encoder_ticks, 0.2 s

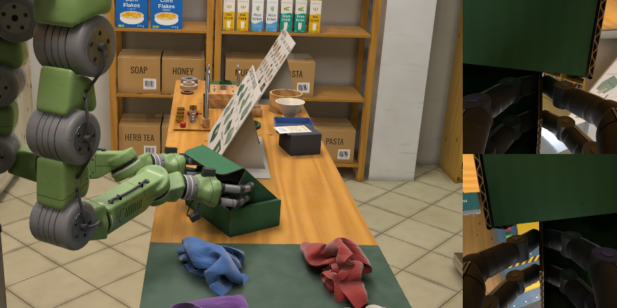R joints -32 -15 -2 108 101 43 156, 539 -77 951, 98 -5 -20, 7 99 10, 0, tips 18 -4 146, 18 7 146, -18 7 146, -18 -5 146. L joints -25 -19 -1 110 102 38 157, 533 124 949, 97 10 -20, -12 99 -10, 0, tips 18 6 145, 18 -6 146, -18 -7 146, -18 5 145. Torso joints 779. Base. Camera -312 -1418 1592, 49 81 -33, 86 -50 3
1685,1881,2028,3275,3193,2536,3824,0,18,-4,146,18,7,146,-18,7,146,-18,-5,146,1759,1836,2040,3294,3209,2486,3834,0,18,6,145,18,-6,146,-18,-7,146,-18,5,145,779,0,0,2048

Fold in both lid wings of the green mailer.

1685,1883,2016,3265,3148,2520,3885,0,18,24,127,18,-33,115,-18,-33,115,-18,34,116,1753,1840,2031,3287,3167,2483,3882,1,18,-22,126,18,34,114,-18,33,116,-18,-32,117,779,0,0,2048
